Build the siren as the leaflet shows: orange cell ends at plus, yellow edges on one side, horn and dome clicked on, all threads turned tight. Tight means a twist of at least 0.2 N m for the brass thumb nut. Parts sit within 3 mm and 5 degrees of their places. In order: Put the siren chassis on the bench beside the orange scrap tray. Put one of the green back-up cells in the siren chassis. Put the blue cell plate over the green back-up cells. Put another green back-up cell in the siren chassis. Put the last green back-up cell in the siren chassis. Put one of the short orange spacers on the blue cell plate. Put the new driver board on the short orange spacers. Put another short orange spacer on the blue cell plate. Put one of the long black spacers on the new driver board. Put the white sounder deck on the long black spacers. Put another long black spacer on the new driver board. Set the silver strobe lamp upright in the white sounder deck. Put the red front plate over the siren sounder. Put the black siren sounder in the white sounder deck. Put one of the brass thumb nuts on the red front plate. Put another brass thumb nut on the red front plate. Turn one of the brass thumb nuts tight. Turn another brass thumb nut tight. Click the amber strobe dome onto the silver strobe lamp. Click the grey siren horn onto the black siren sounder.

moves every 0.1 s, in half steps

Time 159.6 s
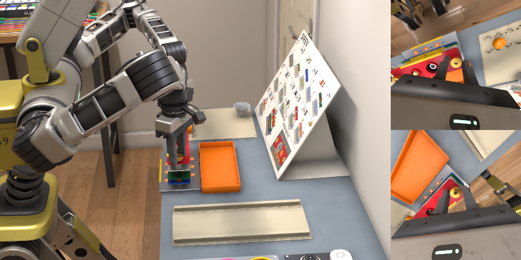C528 R480711601500600500459500409032e475626535 L479711643500600500541500591032e449645708

R500500500500378500500 L498500499500378500500
R502500501500378500500 L500500500500378500500e498486496
R502500501500378500500 L500500500500378500500
R500500500500380500500 L500500500500378500500
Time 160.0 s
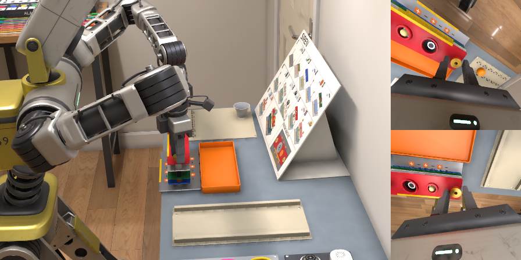C528 R481711601500600500546500411032e479633533 L479711643500600500455500589032e448642707

R500500500500380500500e510522490 L500500500500378500500
R500500500500378500500 L500500500502378501500
R498500499500394500486 L499500502502396501486e499484494
R500500500500478500500 L500500500500478500500
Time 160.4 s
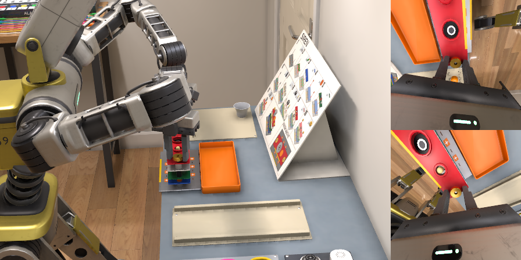C528 R481711601500600500597500475030e481638531 L479711643500600500403500525032e448640706

R500500500500566500500 L500500500498566499500
R500500500500612500500e490472508 L500500500500612500500e502512504
R500500500500622500500 L500500500500622500500
R500500500500622500492 L500500500500622500492
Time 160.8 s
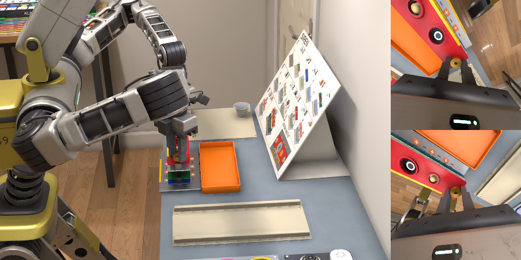C528 R480711601500600500562500422025e479633532 L479711643500600500438500578025e448642707

R500500500500622500500 L500500500500622500500e501510503
R500500500500622500500 L500500500500622500500
R500500500500622500500e483466515 L500500500500622500500
R501502498500622500500 L500500500500622500500
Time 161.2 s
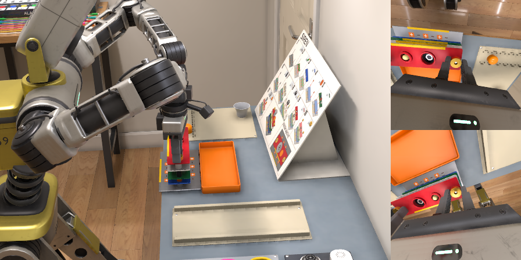C528 R480711601500600500478500402025e476627535 L479711643500600500522500598025e449644707

R501502498500622500500 L500500500500622500500
R501502498500622500500 L500500500500622500500e501508503
R501502498498614499500 L500500500500614500500
R501502498498572499500 L500500500500574500500
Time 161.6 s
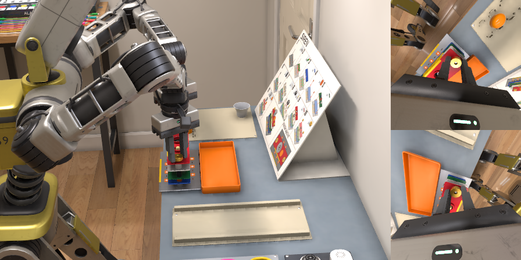C528 R480711601500600500411500454025e472621538 L479711643500600500589500546025e449646708

R501502498498528499500
hold
R499502497500500500500 L500500500500500500500
hold
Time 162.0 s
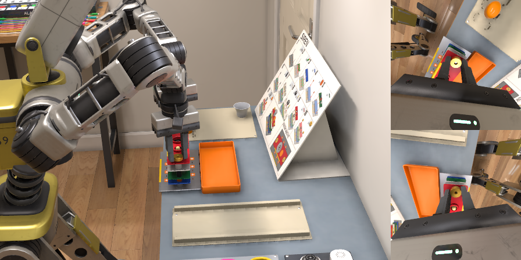C528 R480711601500600500406500466025e472620539 L479711643500600500594500534025e449647708

hold
R499500497500450500510 L500500500500450500510
R499500497498400499507 L500500500500400500507e498486496
R501500498498378499500 L500500500500380500500
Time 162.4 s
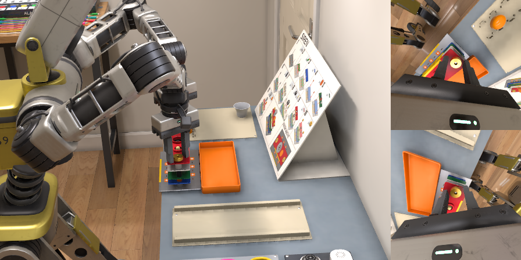C528 R481711601500600500423500436032e474622537 L479711643500600500576500565032e449646708

R499500502500376500500 L500500500500380500500
R499500502500378500500e517528485 L500500500500378500500
R500500500500378500500 L500500500500378500500
R500500500500378500500 L500500500500378500500e498486496
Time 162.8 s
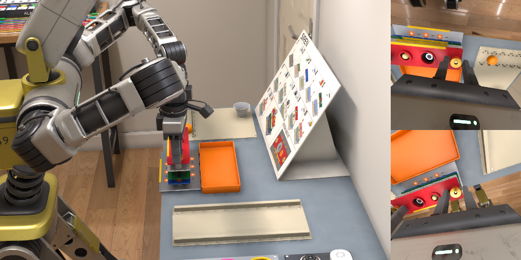C528 R480711601500600500503500400032e477629534 L479711643500600500498500600032e448644707

R500500500500378500500 L500500500500378500500
R500500500500378500500 L501498498500378500500
R500500500500380500500e510522492 L500500500500378500500e498486496
R500500500500380500500 L500500500500378500500
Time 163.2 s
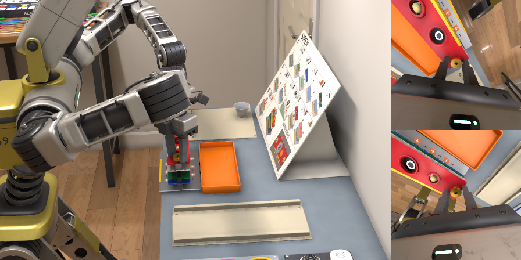C528 R480711601500600500579500439032e480635531 L479711643500600500421500561032e448641707

R500500500500394500486 L500500500500394500486
R500500500500476500500 L500500500500478500500
R502500501500566500500 L500500500500568500500e500504500
R500500500500612500500e489472509 L500500500500612500500
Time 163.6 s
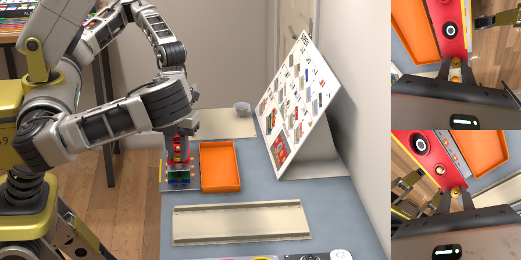C528 R480711601500600500590500456025e481637531 L479711643500600500410500544025e448640706

R500500500500622500500 L500500500500622500492
R502500501500624500492 L500500500500622500500
R502500501500624500500 L500500500500622500500
R502502501500622500500e485468511 L500500500500622500500e502508501
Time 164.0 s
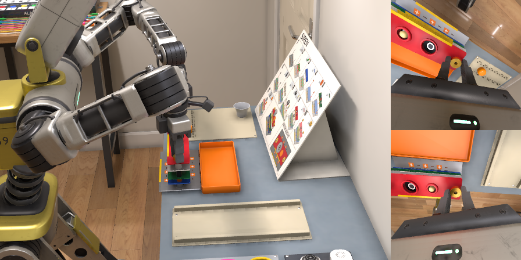C528 R480711601500600500522500402025e478631533 L479711643500600500478500598025e448644707

R502502501500622500500 L500500500500622500500
R501502498500622500500 L500500500500622500500
R501502498500622500500 L500502500500622500500
R501502498500622500500 L501502498500622500500e503506499
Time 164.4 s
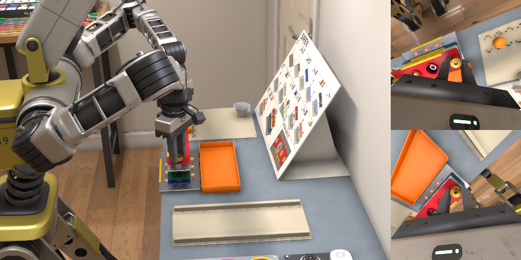C528 R480711601499600500438500422025e475624536 L479711643500600500562500578025e449646708

R501502498498614499500 L501502498500614500500
R501502498498572499500 L501502498500572500500
L500502500500528500500
R501502498500504500500
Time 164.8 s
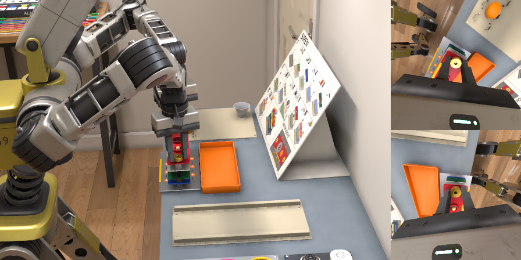C528 R480711601500600500406500465025e472620539 L479711643500600500594500534025e449647708

hold
R501502498500492500510 L501502498500492500510
R501502498500450500507 L501502498500450500507
R501500498500404500500 L500500500500404500500
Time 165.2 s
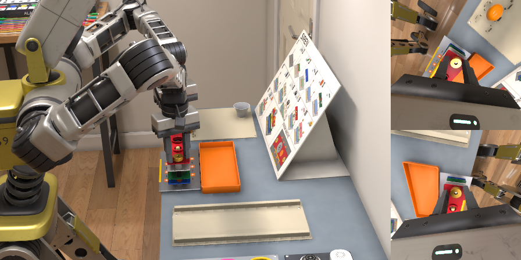C528 R481711601500600500412500453032e473621538 L479711643500600500588500547032e449647708

R500500500500382500500 L500498500500382500500e497486498
R499500502500378500500 L500498500500378500500
R500500500500378500500e516526487 L500500500500378500500
R500498500500378500500 L500500500500378500500
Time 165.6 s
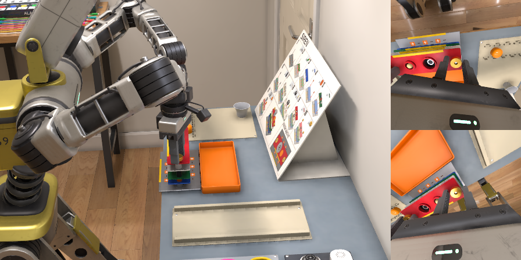C528 R481711601500600500480500402032e477628534 L479711643500600500520500598032e448644708

R500498500500378500500 L500500500500378500500
R500502500500378500500 L500500500500378500500e497482493
R500502500500378500500 L500500500500378500500
R500500500500380500500 L500500500500378500500
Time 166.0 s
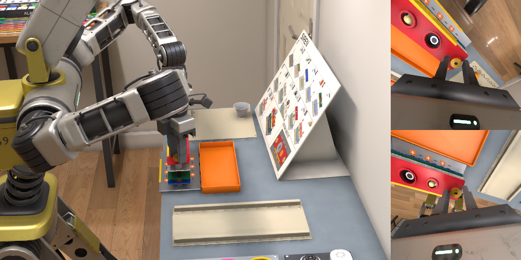C528 R480711601500600500564500423032e480635532 L479711643500600500436501577032e448641707

R500498500500380500500e508520491 L500500500500378500500
R500500500500394500486 L500500500500396500486
R498502499500476500500 L500500500500478500500
R500502500500566500500 L500500500502566501500
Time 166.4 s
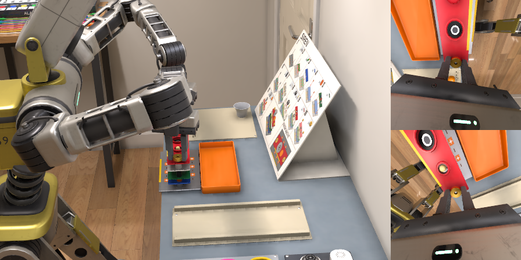C528 R480711601500600500596500473025e481638531 L479711643500600500404500527025e448640706

R500502500500612500500e489474505 L500500500500612500500e502510501
R500502500500622500492 L500500500500622500500
R500502500500624500500 L500500500500622500492
R500502500500622500500 L500500500500622500500e502512504
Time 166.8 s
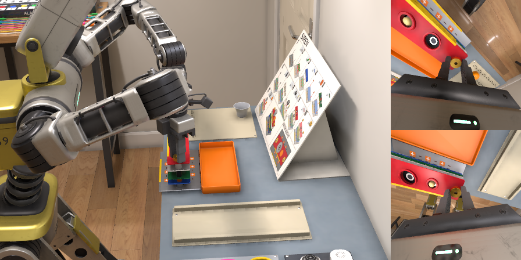C528 R480711601500600500543500410025e479633532 L479711643500600500457500590025e448643707

R500502500500622500500 L500502500500622500500
R500502500500622500500e484466513 L500502500500622500500
R500502500500622500500 L500502500500622500500
R500502500500622500500 L500502500500622500500e502508501
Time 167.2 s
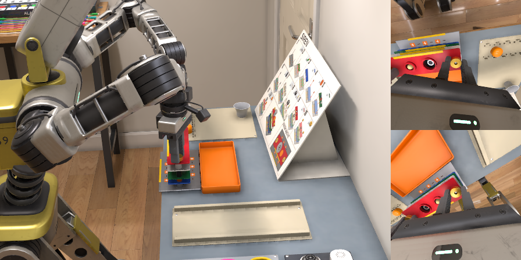C528 R480711601500600500457500410025e476626535 L479711643500600500543500590025e449645708

R501502498500622500500 L501502498500622500500
R501502498500614500500 L501502498500614500500
R501502498500572500500 L501502498500574500500
R501502498500526500500
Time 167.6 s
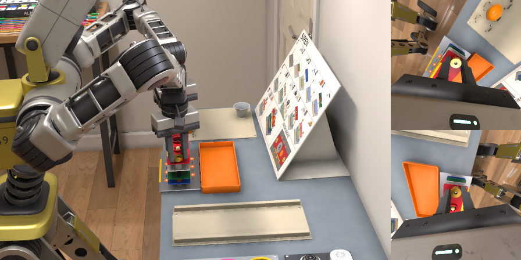C528 R480711601500600500407500463025e472620538 L479711643500600500593500536025e449647708

R501502498500504500500
L500502500500500500500
hold
hold
R501502498500450500510 L501502498500450500510e499490497
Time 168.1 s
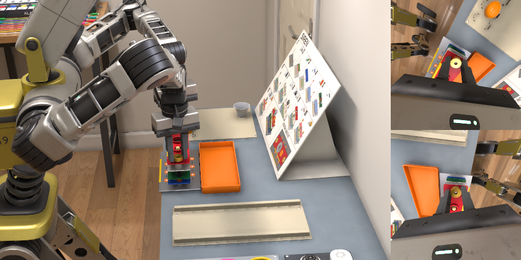C528 R480711601500600500406500466025e472620538 L479711643500600500594500534025e449647708

R501502498498400499507 L501502498500400500507
R501502498500378500500 L501500498500378500500
R499498502500376500500 L500498500500378500500e498490499
R500498500500378500500 L499500502500378500500
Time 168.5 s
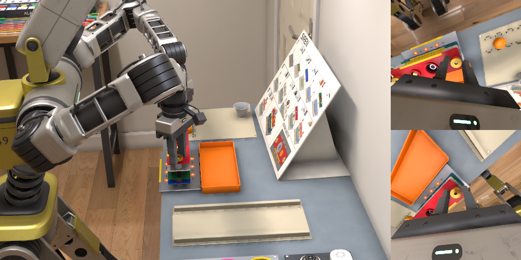C528 R480711601500600500459500409032e476627535 L479711643500600500542500591032e449645708

R500500500500378500500e512526489 L500500500500378500500e498484496
R500500500500378500500 L500500500500378500500
R500500500501378498500 L500500500500378500500
R500500500501378498500 L500500500500378500500e498486496
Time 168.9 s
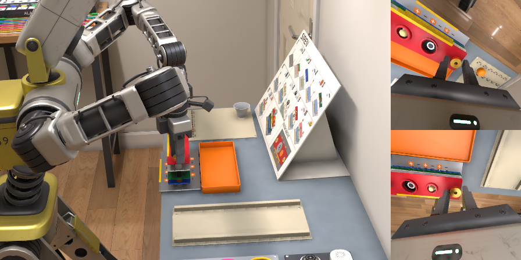C528 R480711601500600500546500411032e479633532 L479711643500600500455500589032e448643707

R500500500500378500500 L500500500500378500500
R500500500500378500500 L500498500500378500500
R502500501500396500486e507516497 L500500500500394500486
R500500500500478500500 L500500500500476500500
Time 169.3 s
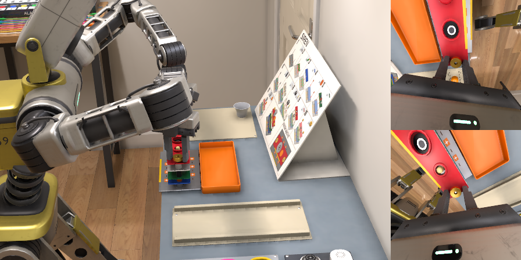C528 R480711601500600500597500476026e481638530 L479711643500600500403500525025e448640706

R500500500500568500500 L500500500500568500500
R500500500500612500500 L500500500500614500500e501510503
R500500500500622500492 L500500500500622500492
R500500500500622500500e488470511 L500500500500622500500
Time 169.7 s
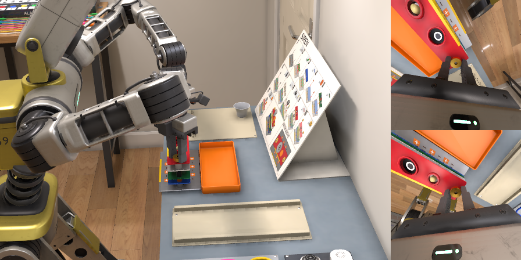C528 R480711601500600500562500422025e480635532 L479711643500600500438500579025e448642707

R500500500500622500500 L500500500500622500500
R500500500500622500500 L500500500500622500500e502508501
R500500500500622500500 L500500500500622500500
R501500498500622500500 L500500500500622500500
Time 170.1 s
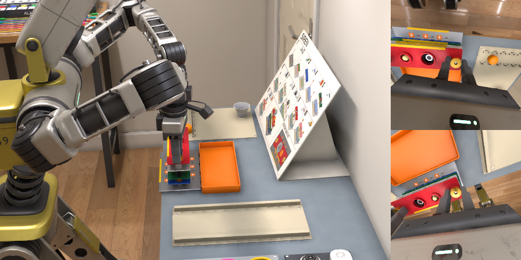C528 R480711601500600500478500402025e477629534 L479711643500600500523500597025e449644707

R501500498500622500500e482466516 L500500500500622500500
R501500498500622500500 L500500500500622500500
R501500498500614500500 L500500500500614500500e501508503
R501500498500572500500 L500500500500572500500
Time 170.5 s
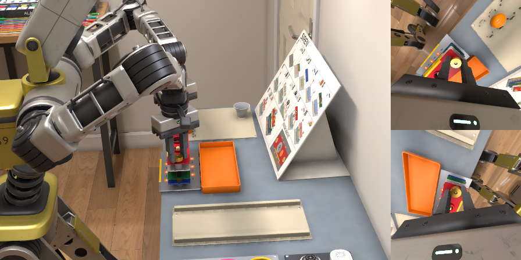C528 R480711601500600500411500454025e473622538 L479711643500600500589500545025e449647708

R501500498500528500500 L500500500500528500500
hold
hold
R501500498500450500510 L500500500500452500510
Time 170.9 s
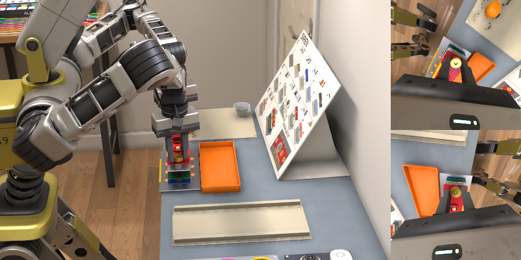C528 R480711601500600500406500466025e472621538 L479711643500600500594500534025e449647708

R501500498498402499507 L500500500500404500507e498486496
R501500498500384500500 L501500498500384500500
R498500499500382500500 L500500500500382500500
R500500500500382500500 L500500500500382500500
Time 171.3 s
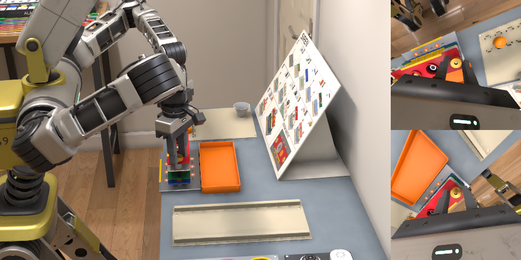C528 R481711601500600500456500410032e476627534 L479711643500600500544500590032e449645708

R500500500500382500500e513524492 L500500500500382500500e499488497
R500500500500384500500 L500500500500382500500
R499500502500384500500 L500500500500382500500
R500502500500382500500 L500500500500384500500e499486494
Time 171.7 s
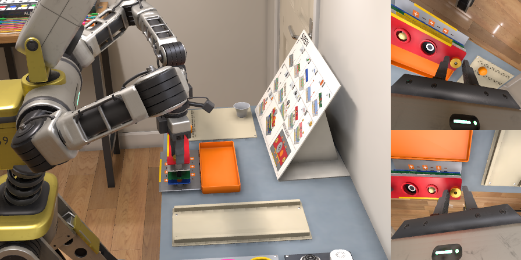C528 R480711601500600500540500408032e479633532 L479711643500600500460500592032e448643707

R500500500501382498500 L500500500500384500500
R500500500501382498500 L500500500500382500500
R500500500500398500482 L500500500500396500482
R500500500499472502500e500502500 L500500500500472500500e499494497
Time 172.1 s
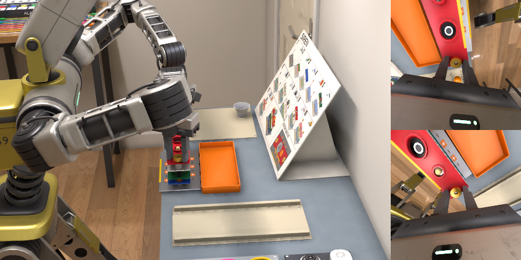C528 R480711601500600500594500467026e481639531 L479711643500600500406500533026e448641707

R500500500500552500500 L500500500500552500500
R500500500500594500500 L500500500500594500500
R500500500500602500500 L500500500500602500500
R500500500500602500500 L500500500500602500500e502506501
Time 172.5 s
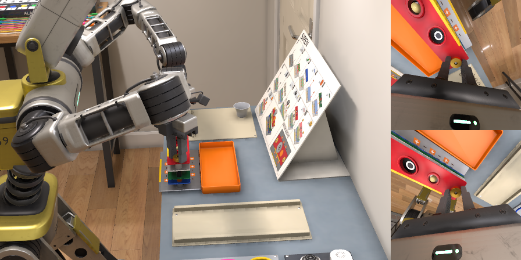C528 R480711601500600500565500424025e480635531 L479711643500600500436500577025e448642707

R500500500500594500500 L500500500500594500500
R500500500500560500500 L500500500500560500500
R500500500500524500500
L500500500500504500500
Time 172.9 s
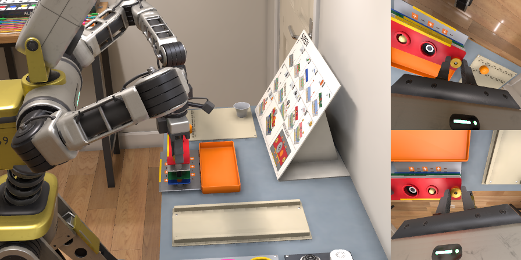C528 R480711601500600500525500403025e479633532 L479711643500600500475500597025e448643707

hold
R500500500500506500500 L500500500500506500500
R500500500500532500500e494486505 L500500500500532500500
R500500500500562500500 L500500500500562500500
